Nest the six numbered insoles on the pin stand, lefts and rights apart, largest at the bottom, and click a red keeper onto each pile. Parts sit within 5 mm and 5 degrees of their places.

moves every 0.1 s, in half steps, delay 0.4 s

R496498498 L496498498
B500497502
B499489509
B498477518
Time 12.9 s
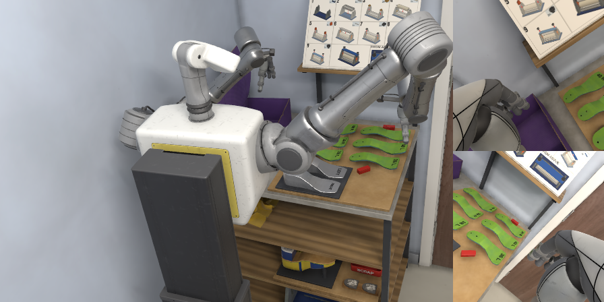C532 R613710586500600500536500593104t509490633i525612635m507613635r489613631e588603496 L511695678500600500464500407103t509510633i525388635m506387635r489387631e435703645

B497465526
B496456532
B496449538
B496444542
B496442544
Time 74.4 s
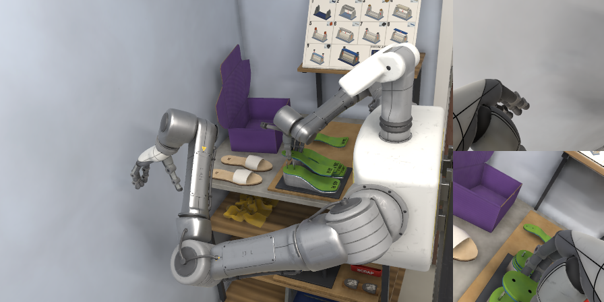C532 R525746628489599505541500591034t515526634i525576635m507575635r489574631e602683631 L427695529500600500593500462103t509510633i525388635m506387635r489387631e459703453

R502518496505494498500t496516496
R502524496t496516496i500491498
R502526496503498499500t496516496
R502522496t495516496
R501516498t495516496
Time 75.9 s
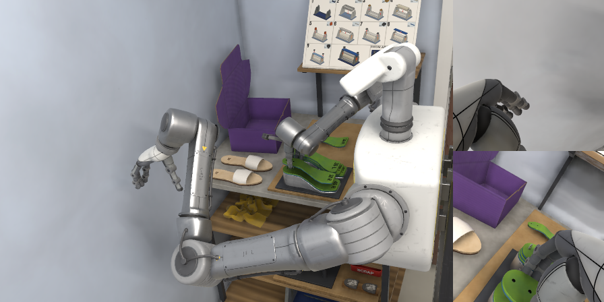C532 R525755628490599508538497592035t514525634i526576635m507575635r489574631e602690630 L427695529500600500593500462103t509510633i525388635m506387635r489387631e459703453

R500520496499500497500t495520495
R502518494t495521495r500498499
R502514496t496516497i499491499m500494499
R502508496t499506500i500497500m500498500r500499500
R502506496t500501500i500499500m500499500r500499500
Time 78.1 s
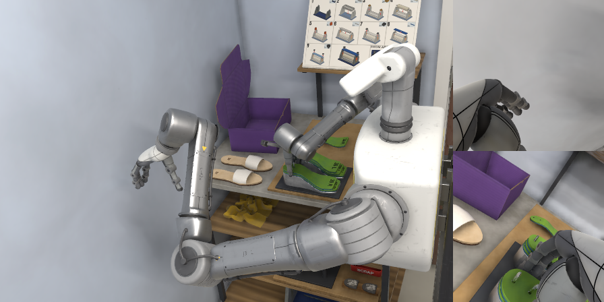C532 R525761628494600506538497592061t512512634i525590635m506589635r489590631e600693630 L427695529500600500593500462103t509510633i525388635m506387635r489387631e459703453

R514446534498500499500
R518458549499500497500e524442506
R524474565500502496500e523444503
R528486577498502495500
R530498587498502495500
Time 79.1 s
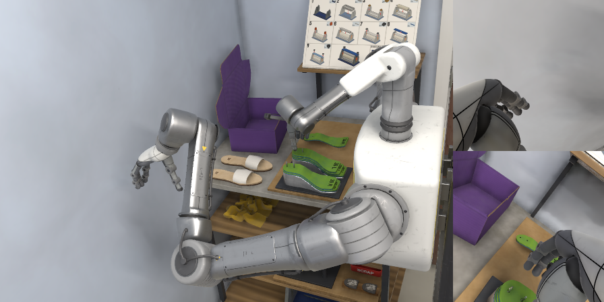C532 R533748651498600503539498592062t512512634i525590635m506590635r488591631e609672631 L427695529500600500593500462103t509510633i525388635m506387635r489387631e459703453

R535518596499504493500
R533522595499504493500
R533530590498502495500e477534503
R531538585498500495500e473540501
R524546569500500496500e470550500
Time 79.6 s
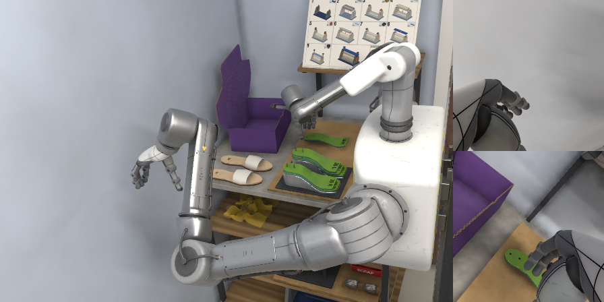C532 R543753677505600498541500591062t512512634i525590635m506590635r488591631e611670631 L427695529500600500593500462103t509510633i525388635m506387635r489387631e459703453

R519552552502502496500e468554497
R511546529
R507534509
R503518499
hold
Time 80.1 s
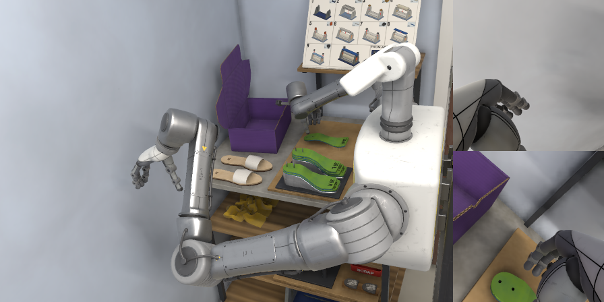C532 R551763700509599495543501590062t512512634i525590635m506590635r488591631e606678631 L427695529500600500593500462103t509510633i525388635m506387635r489387631e459703453

hold
hold
R502506496
R502512496
R501518498
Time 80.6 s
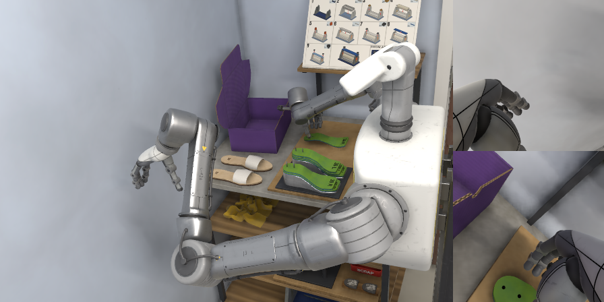C532 R552769703510599496543500590062t512512634i525590635m506590635r488591631e603684631 L427695529500600500593500462103t509510633i525388635m506387635r489387631e459703453

R503522499t500502500i500498500m500498500r500498500
R503520499t501505500i500495500m500495500r500495500
R502516496t501508500i500491500m500492500r500491500
R502506496t502510500i500490500m500490500r500490500
Rt502510500i500489500m500489500r500489500
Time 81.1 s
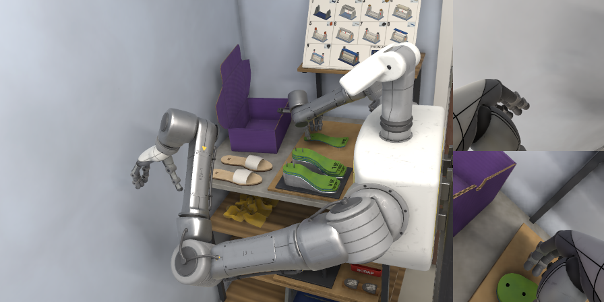C532 R552772703510599495543500590062t512512634i525590635m506590635r488591631e603687631 L427695529500600500593500462103t509510633i525388635m506387635r489387631e459703453

Rt500502500i500499500m500501500r500496500
Rt500510498i500498499m500501499r500499500
Rt501517497i499495499m500500499
Rt501518497i499492499m500496499r500497499
Rt501517497i499489498m500493499
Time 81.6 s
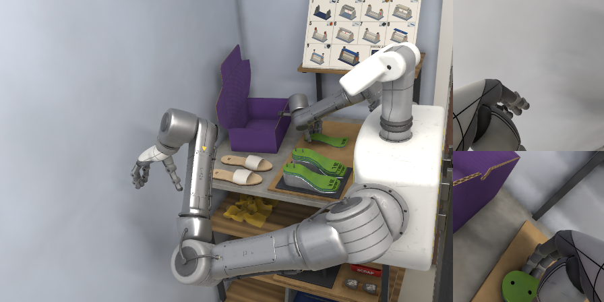C532 R552776703510599496543500590048t513517634i525581636m506581636r488580632e602689630 L427695529500600500593500462103t509510633i525388635m506387635r489387631e459703453

Rt501516497i499488498
Rt501516497
Rt500516497i500490499
Rt500516497i500491499
Rt500515497r500498500
Rt500516497i499490498m500495499
Rt500516497m500494499r500498500
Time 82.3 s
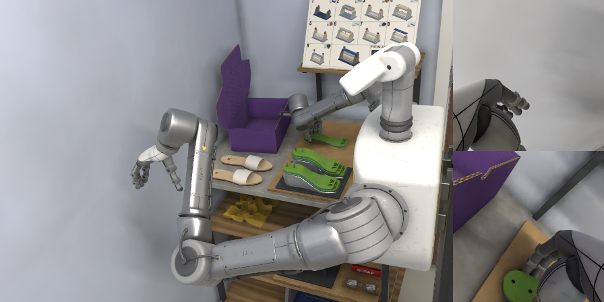C532 R552776703510599496543500590042t514521634i524580635m506580635r488579631e602689630 L427695529500600500593500462103t509510633i525388635m506387635r489387631e459703453

Rt500515497i499489498r500497500
Rt500515497
R502488496t499515497i499490498
R501476494t499515497r500497499
R496462483t499515497
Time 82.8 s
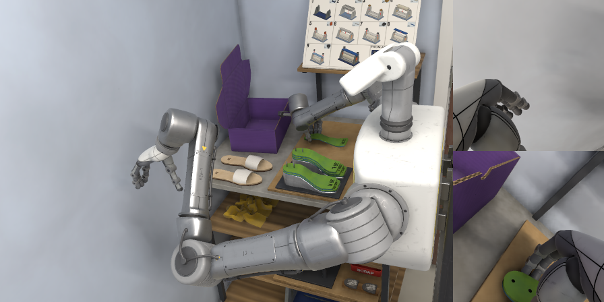C532 R552776703510599496543500590039t514524633i525579635m507579635r489578631e602689630 L427695529500600500593500462103t509510633i525388635m506387635r489387631e459703453

R491446466t499514497
R484438447501500503500t499514497
R479440428500498504500t499515496i499490498m500495499
R475448413501498507500t499515496e522452501
R472454407501500507500t498515496
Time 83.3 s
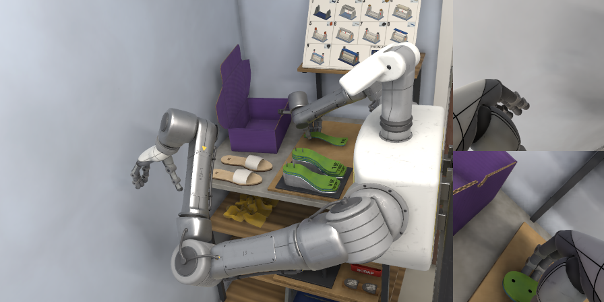C532 R552772702510599496543500590036t514525634i525577635m507577635r489576631e603686630 L427695529500600500593500462103t509510633i525388635m506387635r489387631e459703453

R470460404503500508500t498515497
R470466402502498510500t498515497
R471468400502498510500t498514497
R469468400502500510500t498514496
R469466400502500510500t497514496
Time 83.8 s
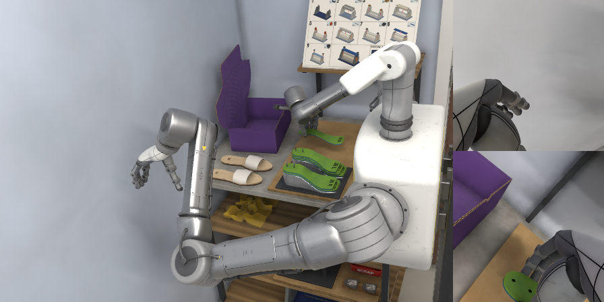C532 R545758683505600498542499591034t515526633i525576635m507576635r489575631e610673631 L427695529500600500593500462103t509510633i525388635m506387635r489387631e459702453

R469466401502498510500t497515496i499490498m500495499
R469470400502498510500t497515497e483514504
R469472400501498507500t497515497e472522505
R470480404502500505500t497515497
R470488409500500504500t497515496
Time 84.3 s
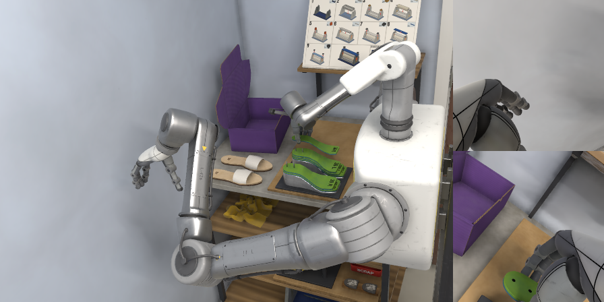C532 R536749658496600503542499591033t515527633i525576635m507576635r489575631e612670630 L427695529500600500593500462103t509510633i525388635m506387635r489387631e459703453

R477500427498500504500t496515496
R487510455t496515496
R492514477t496515496
Rt496515496
R502500496t496515496
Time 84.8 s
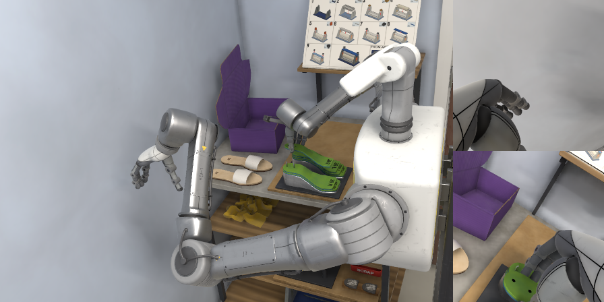C532 R528743633489599506541499591033t515527634i525575635m507575635r489574631e606677631 L427695529500600500593500462103t509510633i525388635m506387635r489387631e459703453

Rt496515496i500491498
Rt495515496
R502502496502498501500t495515496
R502514496506496501500t495515496
R502522496t495515496
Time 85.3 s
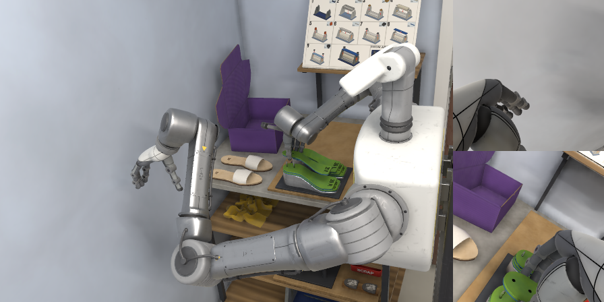C532 R525746627489599505541500591032t515527634i525575635m507575635r489574631e602682631 L427695529500600500593500462103t509510633i525388635m506387635r489387631e459703453

R501526498t495515496r501499500
R501524498t495515496
R501518498t494515496
R502514496t494515496
R502512496t494515496
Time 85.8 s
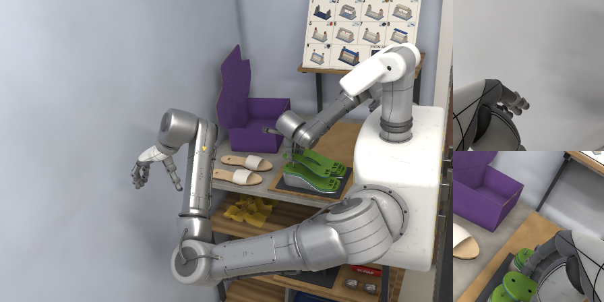C532 R525749627488599507539498592032t515527634i526575635m507575635r489574631e602685631 L427695529500600500593500462103t509510633i525388635m506387635r489387631e459703453

Rt494515496
R501500498t494515496
Rt494515496
Rt494515496
Rt494515496
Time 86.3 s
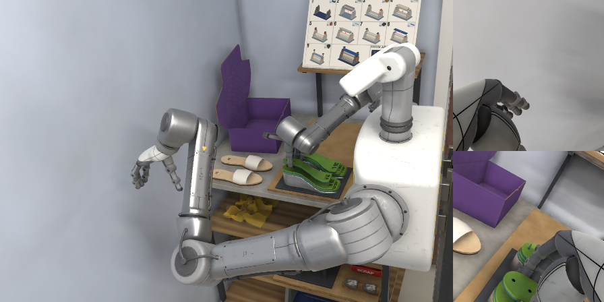C532 R525754627488599507539498592032t515527634i526575635m507575635r489574631e602688630 L427695529500600500593500462103t509510633i525388635m506387635r489387631e459703453

Rt494515495r500499500
R502498496t494517495r500499500
R502504496501500494500t494518495r500499500
R499512497500500489500t494519496
R499516497500500491500t494519496
R500516496t496515497i499492499m500495498r500499500
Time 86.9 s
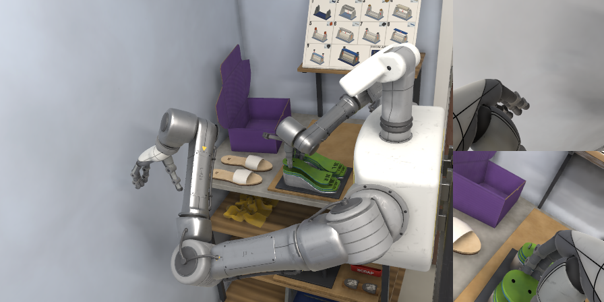C532 R525755627488599507539498592037t514524634i526577635m507577636r489575631e602689630 L427695529500600500593500462103t509510633i525388635m506387635r489387631e459703453

R502510496t499506499i500497500m500498500r500499500
Rt500501500i500499500m500499500r500499500
Rt500501500i500500499m500499500r500500499
Rt500501499m500500499
Rt500501499i500500499m500500499r500501500
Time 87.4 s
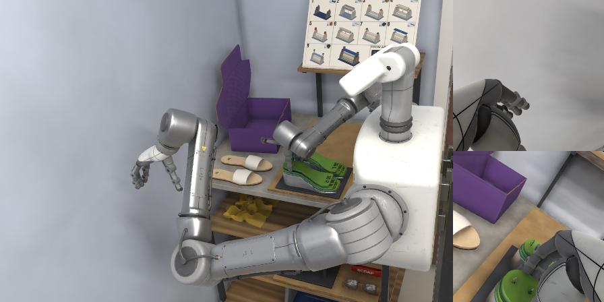C532 R525758628494600507539496592041t514521634i526578636m507579636r489577632e599692630 L427695529500600500593500462103t509510633i525388635m506387635r489387631e459703453

Rt500500499i500501500m500502499r500502500
Rt499497500i499505500m500506499r500508500
Rt499494500i498508500m499509499r500511499
Rt499494500i498508500
Rt500497500i499503500m499502500r500503500
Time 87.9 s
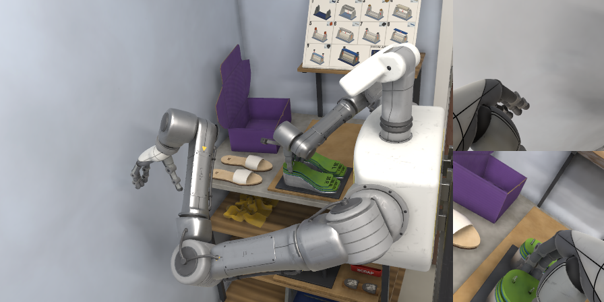C532 R525759628494600507539496592047t513518634i527581635m507581636r489580632e599692630 L427695529500600500593500462103t509510633i525388635m506387635r489387631e459703453

Rt500501500r500499500
Ri500498500
hold
R502498496
hold
hold
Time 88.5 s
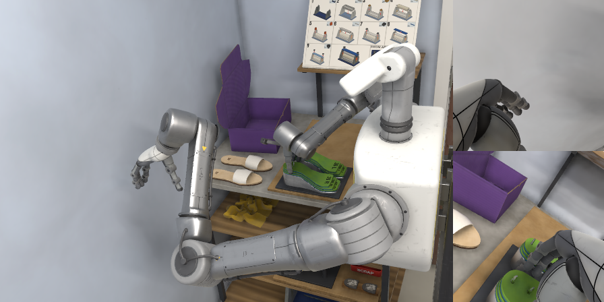C532 R525759627494600507539496592059t512513634i525589635m506589635r489589631e599692630 L427695529500600500593500462103t509510633i525388635m506387635r489387631e459703453

hold
R503482499t500503500i500497500m500497500r500497500e498486504
R506466501t501507500i500493500m500493500r500493500e501470507
R519454511t502510500i500490500m500490500r500490500e517456507
R534452521t502511500i500489500m500489500r500489500
R553462534t500501500i500499500m501500500r500495500
R566476544t500506499i500497499m500499499r500496500
R578492556t500499500i500498500m500498500r500499500
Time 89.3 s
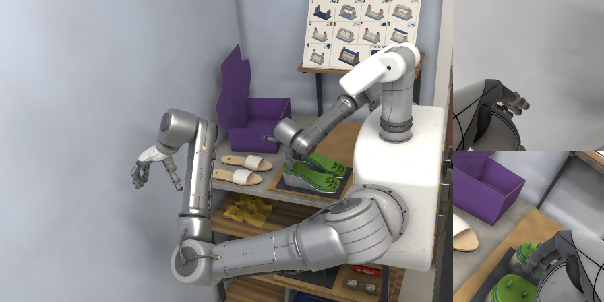C532 R526754628494600507539496592050t513518634i525583635m506584635r489584631e600689630 L427695529500600500593500462103t509510633i525388635m506387635r489387631e459703453

R588504560499500497500t500502500r500498500
R589512560t500501501i500498501m500496501
R589516562502500496500t500505500i500498500m500500499
R589518562502498496500t500499500i500499500m500499500
R589516562t499500500
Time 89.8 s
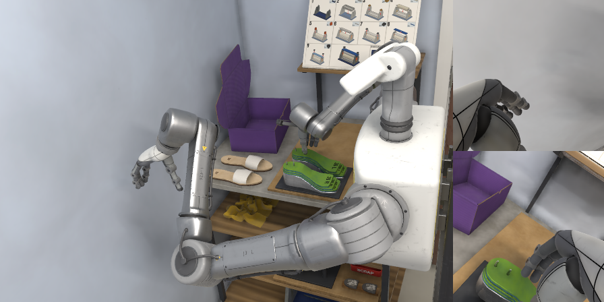C532 R543749640494600507539496592035t515525633i525576635m506577635r489576631e615669630 L428695529500600500593500462103t509510633i525388635m506387635r489387631e459703453

R589516560501500498500
R589518560502500496500
R589518560502498496500t500501500
R589518560502498496500
R589518560
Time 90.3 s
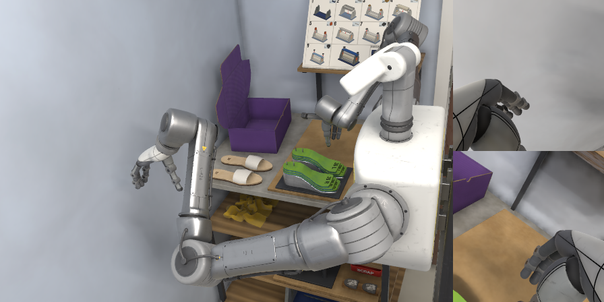C532 R567754657496600507538495592032t515526634i525574635m506575635r489575631e623645624 L427695529500600500593500462103t509510633i525388635m506387635r489387631e459703453

R589518560502500496500
R590518563
R589518562501498498500
R589518560502498496500
R589518560
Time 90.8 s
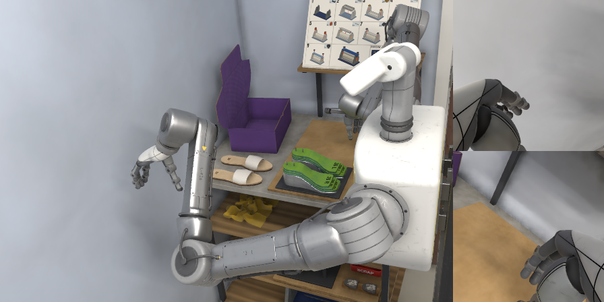C532 R591760673499600507537494593031t515527634i525574635m506574635r489575631e623637621 L427695529500600500593500462103t509510633i525388635m506387635r489387631e459703453

R589518560
R588516560503500499500
R585518556503500497500
R580516552
R561510540
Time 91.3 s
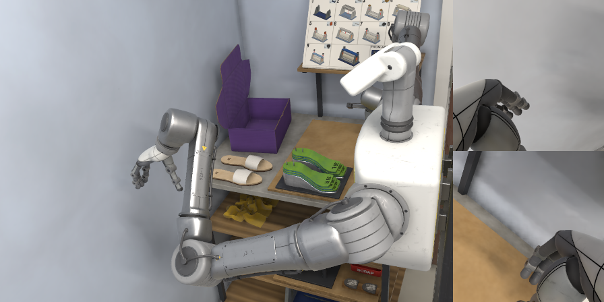C532 R615765691502600507536493593031t515527634i525574635m506574635r489575631e625641622 L427695529500600500593500462103t509510633i525388635m506387635r489387631e459703453

R538504523
R518500510
R502498496500500500500
hold
hold
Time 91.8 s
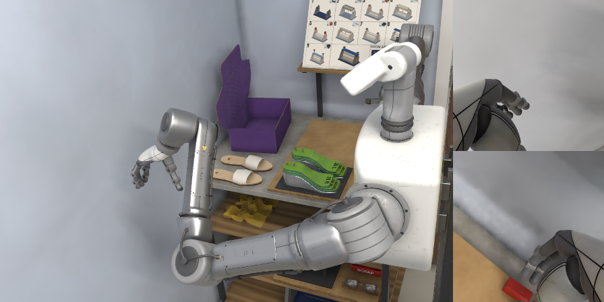C532 R634770704503600507536492593031t515527634i525574635m506574635r489575631e630651623 L427695529500600500593500462103t509510633i525388635m506387635r489387631e459703453

hold
hold
R505498498508500497500
R508500501516500494500
R509504504514500493500
R509508504509500495500
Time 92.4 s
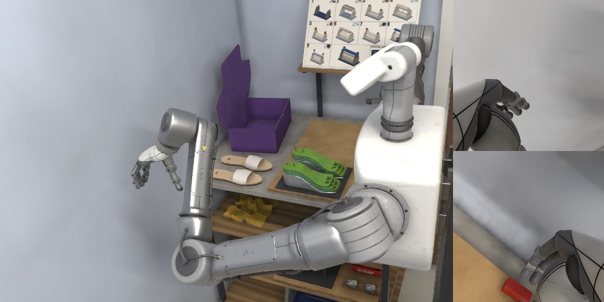C532 R634770704503600508536492593031t515527634i525574635m506574635r489575631e630652623 L427695529500600500593500462103t509510633i525388635m506387635r489387631e459703453

R506514502503500499500
R504518500497500503500t500501500i500499500m500498500r500499500
R503518499491500505500t501504500i500495500m500495500r500496500
R501514498491500505500m500495500r500496500
R501508498t501504500i500495500m500495500r500496500
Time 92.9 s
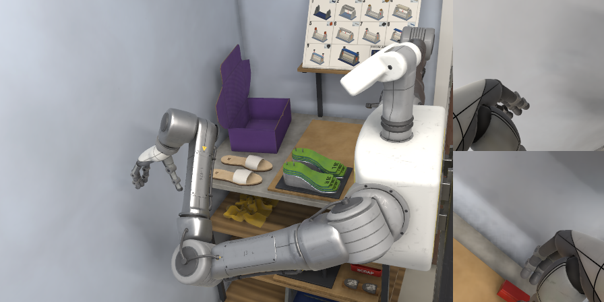C532 R636771705508598516535482592031t515527634i525574635m506574635r489575631e631655623 L427695529500600500593500462103t509510633i525388635m506387635r489387631e459703453

Rt501503500i500495500m500495500r500496500
Rt500503500i500495500m500495500r500496500
Rt500503500i500495500m500495500r500496500
R502496496t500501500i500495500m500495500r500496500
Rt500502499i500498499m500499499r500494500
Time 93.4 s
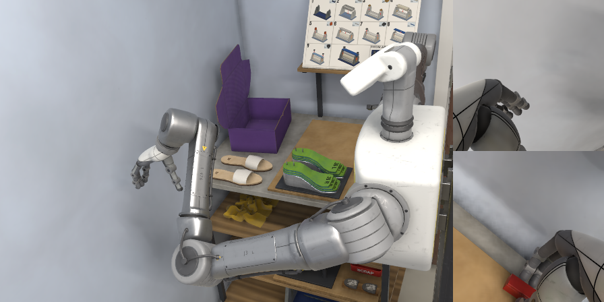C532 R636776706505599511535488593022t515531634i525569635m506569635r489571631e632659623 L427695529500600500593500462103t509510633i525388635m506387635r489387631e459703453

Rt501509498i499497499m500499499r500494500
Rt501515496i499495498m500498498
Rt501515496i499494498
R500494496503500497500t501514496i499491497m500495498r500498500e505504498
R495488491508500497500t501513496m500494498e508500497
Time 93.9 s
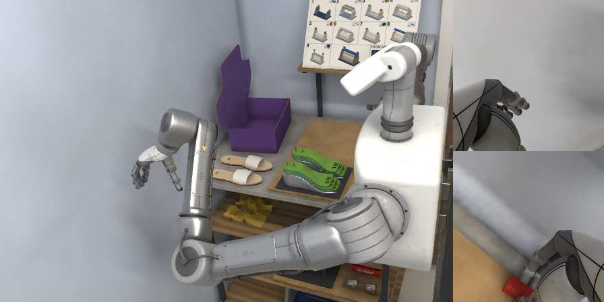C532 R636776706505599511535488593016t515532634i525563636m506564636r489564631e632659623 L427695529500600500593500462103t509510633i525388635m506387635r489387631e459703453

R480480481t501513496e498484499
R462472473t501513496e489468500
R457472473t501513496
R463480475t501513496
R464484478497502501500t501513496
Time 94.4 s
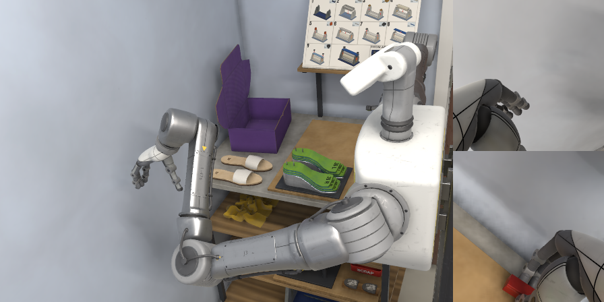C532 R635775705506599513535485592014t516535634i525564636m507565635r489559631e633659623 L427695529500600500593500462103t509510633i525388635m506387635r489387631e459703453

R462486477494502504500t501513496
R452482470t501513496
R439478460497502501500t501513496
R424474454t501513496
R416474448498502499500t501513496
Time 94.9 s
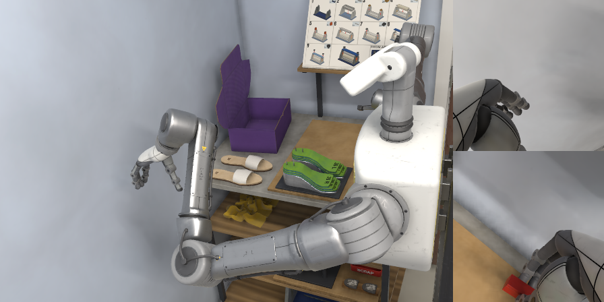C532 R625770699506599514536485592013t516535634i525564636m507564635r489558631e630651623 L427695529500600500593500462103t509510633i525388635m506387635r489387631e459703453

R414474447t501513496
R412476447499502502500t501513496
R412476447499504502500t501513496
R412474447t501513496
R411474449498502499500t501513496
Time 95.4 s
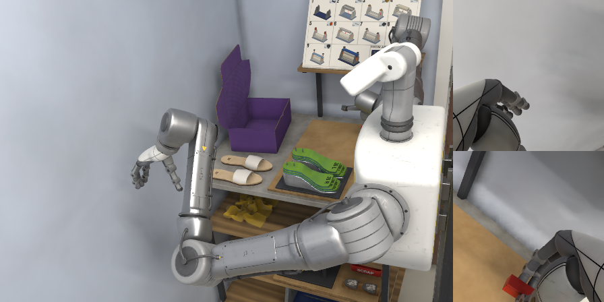C532 R607765690505599512537487592013t516535634i525564636m507564635r489558631e626644623 L427695529500600500593500462103t509510633i525388635m506387635r489387631e459703453

R412474447500504500500t501513496
R412474447500504500500t501513496
R412476447t501513496
R411476449499502502500t501513496
R409476448499504502500t501513496
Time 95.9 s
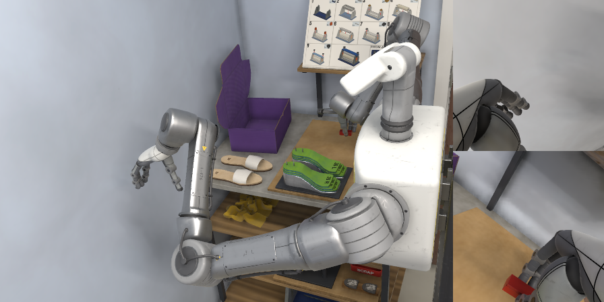C532 R583758676505599511540488591013t516535634i525564636m507564635r489558631e624645623 L427695529500600500593500462103t509510633i525388635m506387635r489387631e459703453

R410474446t501513496e462578518
R412476447500502500500t501513496e448570519
R415476450t501513496
R424478454500502500500t501513496
R445484465t501513496
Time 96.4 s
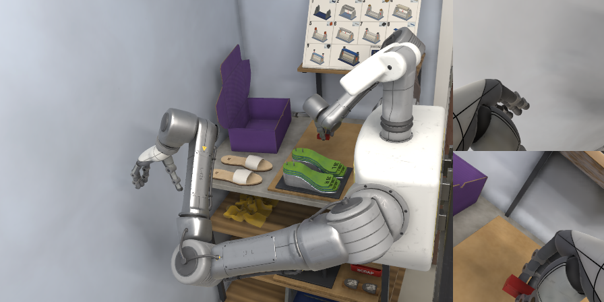C532 R558752663505599511543488590013t516535634i525564636m507564635r489558631e622660627 L427695529500600500593500462103t509510633i525388635m506387635r489387631e459703453

R466490479t501513496
R485494489t501513496
Rt501513496
Rt501513496
Rt501513496
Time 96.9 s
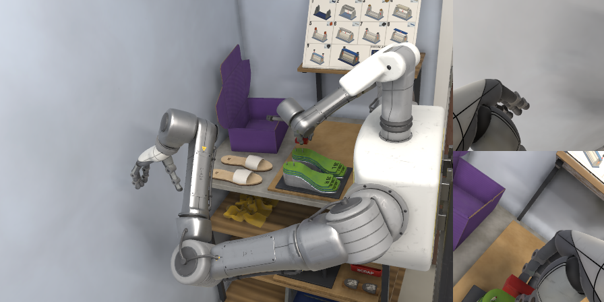C532 R537747651506599511544488589013t516535634i525564636m507564635r489558631e609676631 L427696529500600500593500462103t509510633i525388635m506387635r489387631e459703453

Rt501513496
Rt501513496
Rt501513496
R502500496t501513496
Rt501513496
Rt501513496
Rt501513496
Rt501513496
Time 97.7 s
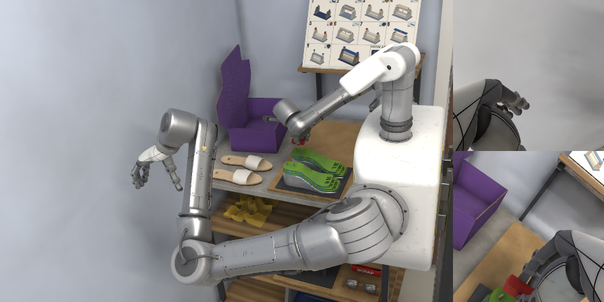C532 R535746650506599510544488589013t516535634i525564636m507564635r489558631e607678631 L427695529500600500593500462103t509510633i525388635m506387635r489387631e459703453

R502502496t501513496
R502510496t501513496
R502518496t501513496
R502520496t501513496
R501518498t501513496
R501514498t501513496
R502508496t501513496
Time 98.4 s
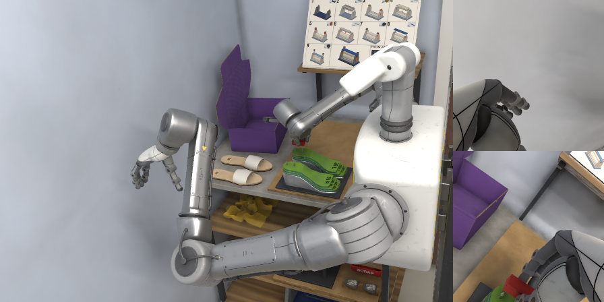C532 R535748650506599510544488589013t516535634i525564636m507564635r489558631e607679631 L427695529500600500593500462103t509510633i525388635m506387635r489387631e459703453

Rt501513496
Rt501513496
Rt501513496
R501498498t501513496
R501500498t502522492i498487495m499492496
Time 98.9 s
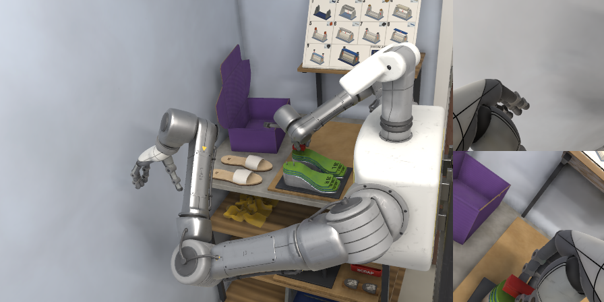C532 R535753650506599510544488589013t516535634i525564636m507564635r489558631e606683631 L427695529500600500593500462103t509510633i525388635m506387635r489387631e459703453

R501506498t504533486i497480492m499488495
R502512496t504534485i497480491
R502516496t504534485i497479491
R502518496t503533485m499487494r500499500
R503522499t503533486
R503524499t504533485m500488495
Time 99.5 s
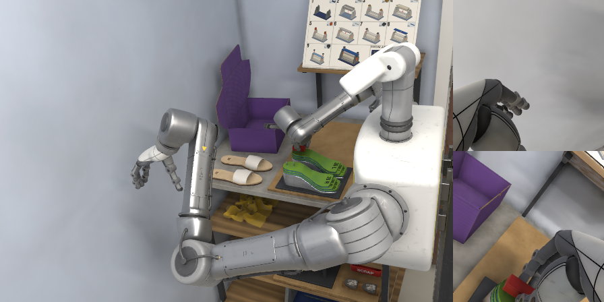C532 R535754650506599510544488589012t516536634i525563635m506564635r489558631e606683631 L427695529500600500593500462103t509510633i525388635m506387635r489387631e459703453

R503524499t504533485
R503518499t504533485
R503508499t504533485
R503502499t504533485
R501496498t504533485
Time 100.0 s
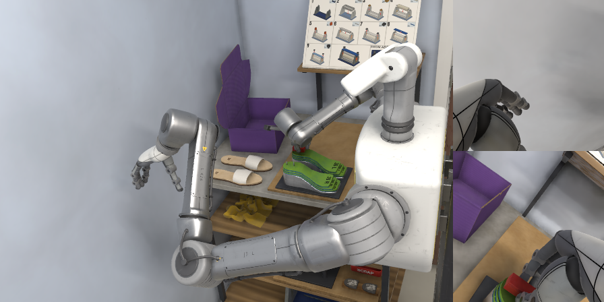C532 R535755650505599511544487589012t516537633i524564636m506565635r489557631e606685630 L428695529500600500593500462103t509510633i525388635m506387635r489387631e459703453

R501492498t504534485
Rt504534485
Rt504534485
R502494496t504534485
Rt504534485
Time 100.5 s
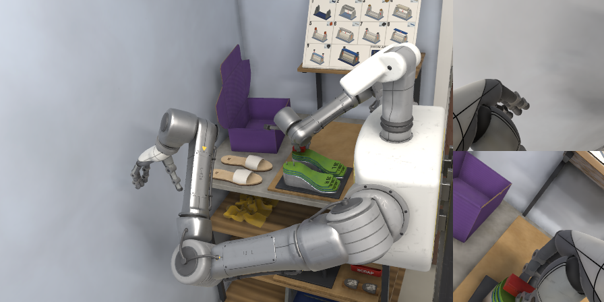C532 R535755650506599510544488589012t516536633i524564636m507565636r489557631e606684630 L427695529500600500593500462103t509510633i525388635m506387635r489387631e459703453

Rt502518494i499489496m499494497
R501496498t500499500i500499500m500499500
Ri500501500m500501500r500501500
hold
Rt500500499i500501500m500501500r500502500
Rm500501500r500502500
Rt499496499i499505499m500505499r500506500
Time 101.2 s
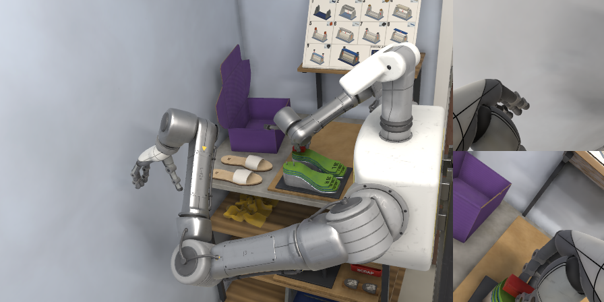C532 R535754650506599510544488589015t516534634i525565636m507565636r489557631e606684630 L427695529500600500593500462103t509510633i525388635m506387635r489387631e459703453

Rt499492500i500508499m500508499r500511500
Rt499493501r500514500
Rt499497501
R503490497
R508476497
R521470492
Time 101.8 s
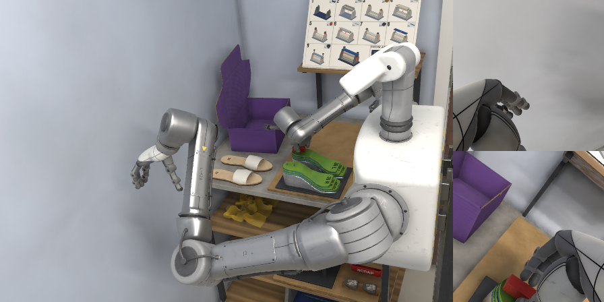C532 R535754650506599510544488589028t515528633i524572635m507572635r489567631e606684630 L427695529500600500593500462103t509510633i525388635m506387635r489387631e459703453

R539472486499498502500e526452500
R562486483497490501500
R582502481496478500500
R588518479496470500500
R584524477496466500500
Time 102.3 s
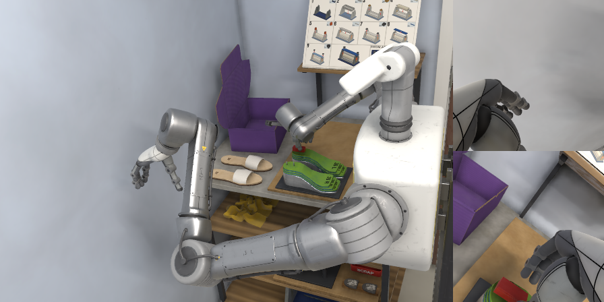C532 R538750649505599511544488589032t515527634i525574635m507575635r489574631e608681631 L427695529500600500593500462103t509510633i525388635m506387635r489387631e459703453

R577528479496464500500
R571528481494462499500
R571528483494462499500
R571528483493464501500
R571530483493464501500
